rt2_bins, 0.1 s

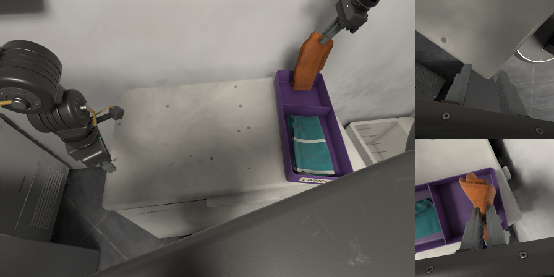R 598 -615 1099, 26 25 -93, 89 -44 12, 7. L 433 145 1002, 0 0 -100, -98 -22 0, 36. Base. Camera 116 -24 1492, 51 -18 -84, -34 -94 0

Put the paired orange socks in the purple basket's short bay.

0 121 132 118 128 131 129 240 128 128 128 128 128 128 171 128 128 128
